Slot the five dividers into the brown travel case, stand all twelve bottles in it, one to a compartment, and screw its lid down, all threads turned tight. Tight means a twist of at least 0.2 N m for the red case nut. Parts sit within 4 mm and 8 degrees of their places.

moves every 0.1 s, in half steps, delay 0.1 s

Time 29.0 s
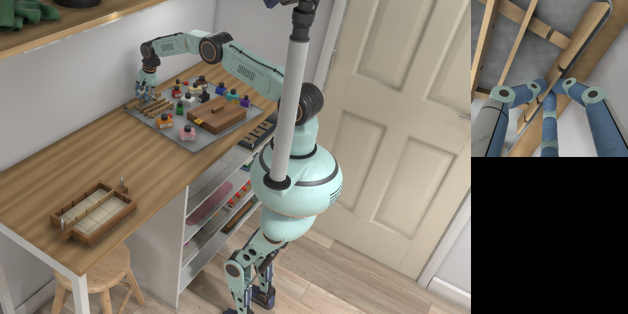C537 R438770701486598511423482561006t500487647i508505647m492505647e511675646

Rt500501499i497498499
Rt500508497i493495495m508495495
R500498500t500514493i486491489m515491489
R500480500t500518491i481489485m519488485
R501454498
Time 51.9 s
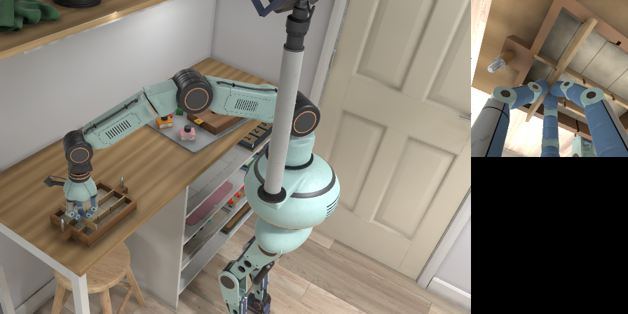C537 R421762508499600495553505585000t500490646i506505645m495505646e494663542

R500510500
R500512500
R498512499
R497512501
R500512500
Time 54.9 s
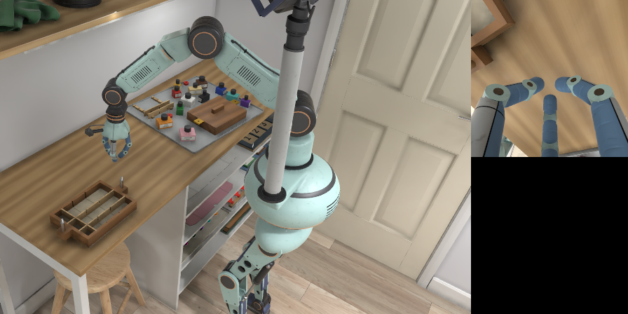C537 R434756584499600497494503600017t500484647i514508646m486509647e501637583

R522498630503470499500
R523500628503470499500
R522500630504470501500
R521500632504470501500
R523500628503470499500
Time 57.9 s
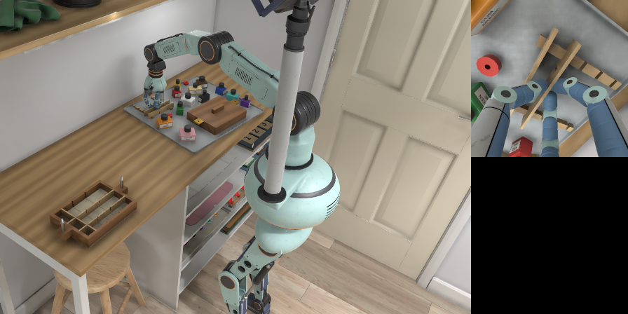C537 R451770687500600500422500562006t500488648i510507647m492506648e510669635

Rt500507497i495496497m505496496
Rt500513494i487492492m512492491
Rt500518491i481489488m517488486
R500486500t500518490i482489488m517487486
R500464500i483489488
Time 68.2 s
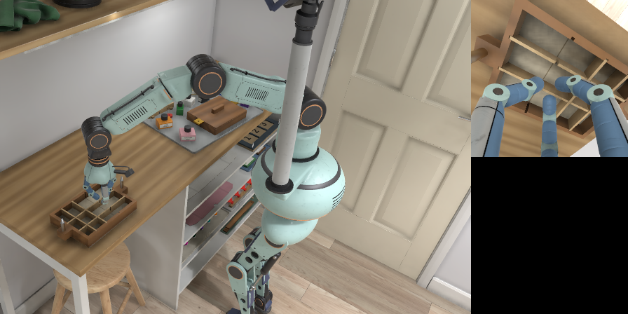C537 R434759530502600504447504415017t500483647i514508647m485508646e505656559

B500486500
hold
hold
hold
R500480500 B500499500
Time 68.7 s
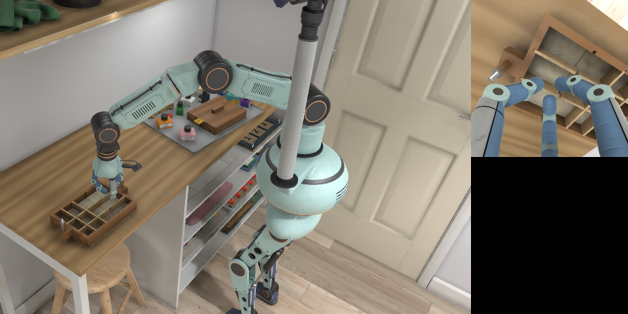C537 R437759533502600504447504416017t500483647i514508647m485508646e507656562

R502456507500502500500
R506450534500510500500
R510460564499520502500
R514478595499530502500
R517492621500538500500
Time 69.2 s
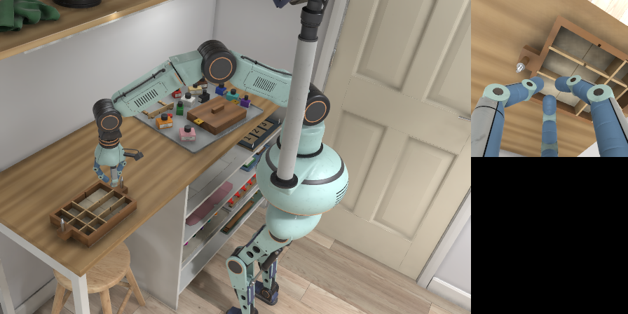C537 R438749544501600504438503422017t500483647i514508647m485508646e510644570

R521500634500542500500
R521500632499542502500
R520500629499540502500
R519500631500540500500
R519500631502542501500
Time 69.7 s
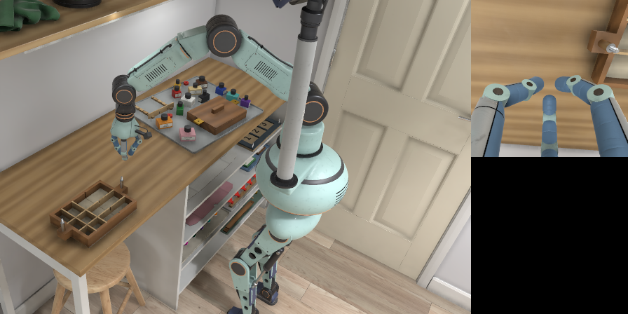C537 R444749579501600502413502451017t500483647i514508647m485508646e514635589

R521500632502542501500
R520498629500540500500
R519498631500540500500
R519500631502542501500
R519500631502542501500
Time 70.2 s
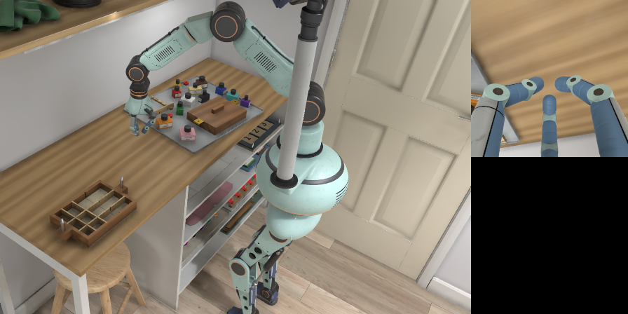C537 R449749616501600501401501489017t500483647i514508647m485508646e517632607

R520500629500540500500
R520500629499540502500
R519500631501542503500
R521500632500542500500
R521502627500540500500
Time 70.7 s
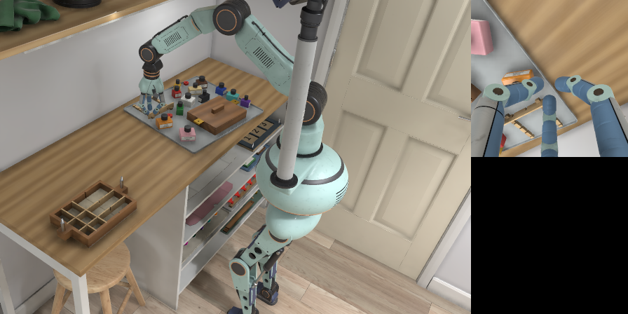C537 R454749652500600500404500529017t500483647i514508647m485508646e520637626

R519504620502538501500
R517510604502532501500
R513518586500526500500
R510532570500522500500
R509546557502518501500
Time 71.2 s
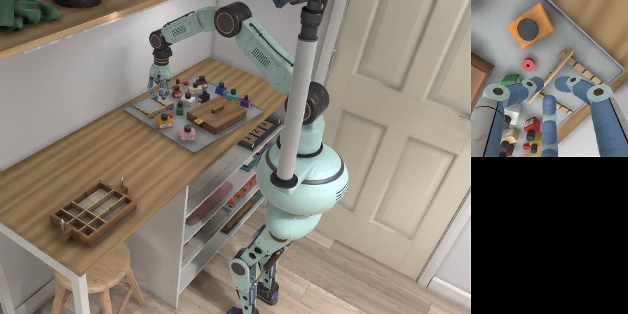C537 R459752681500600500417501556017t500483647i514508647m485508646e521647640

R506548534502512501500
R501540513
R499522504
hold
hold
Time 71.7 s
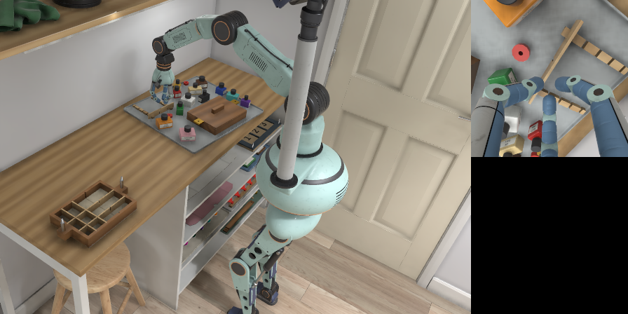C537 R459761687500600500422500562017t500483647i514508647m485508646e520654643

hold
R502518501
R504536501t500506500i495497500m504498500
R502542501
R500536500t500506499i495497499m504498500
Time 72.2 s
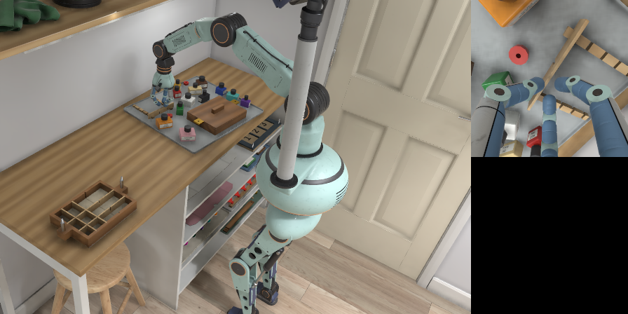C537 R460767687500600500422500562011t500487647i511507647m488507647e519657644

R500520500t500506499i494497499m504497500
Rt500501500i495497500m504497500
R500500500m504497500
Ri496496499m505497499
Rt500505498i496496497m504497498
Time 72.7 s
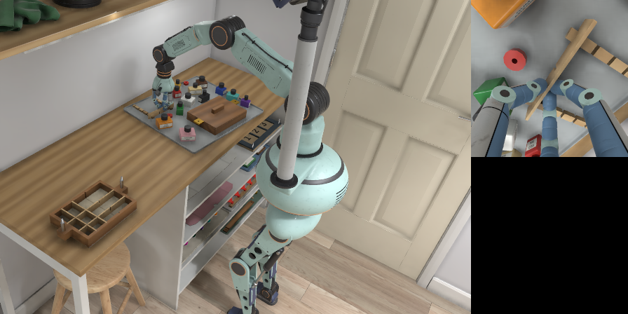C537 R460770687500600500422500562004t500488648i506505648m492505647e519659645

Rt500512494i489492492m510494493
R500496500t500518491i482489487m517490488
R500478500t500519489i481487485m518488486
R499454497m519488486
R498428489500502500500i481487485
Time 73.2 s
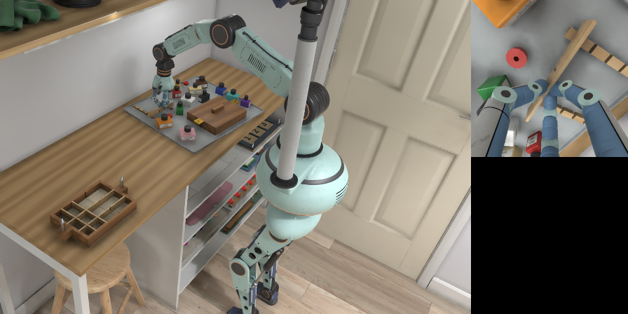C537 R460765687500600500422500562000t500490647i505504646m494505646e519655644

R496412475500506500500t500517490
R491416450500514500500
R486434424499520497500
R482456399499526497500
R478478381499530497500
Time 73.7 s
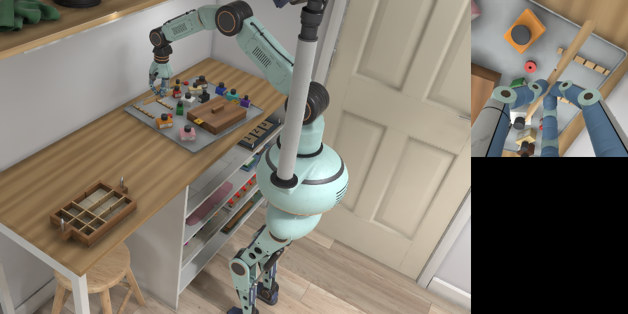C537 R457746671500600500432500573000t500490647i505504646m494505646e522639632

R478490370499534497500
R476498369498536499500
R476500369498536499500
R476500369499534497500
R476500369498534499500
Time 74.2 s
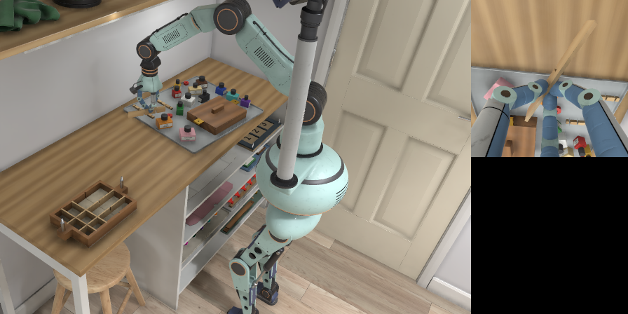C537 R451745634502600500459501591000t500490647i505504646m494505646e519633615

R477502368498534499500
R477500368498536499500
R477500368499536497500
R476500369499534497500
R477500368498534499500
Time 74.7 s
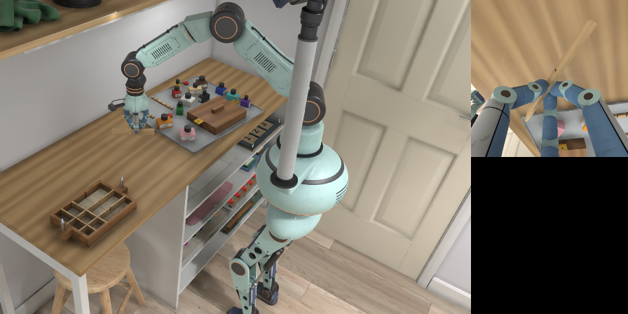C537 R445745598504600499492501600000t500490647i505504646m494505646e515633597

R477500368498536499500
R479500368499536497500
R477500368499534497500
R476502369501534498500
R477502368501536498500
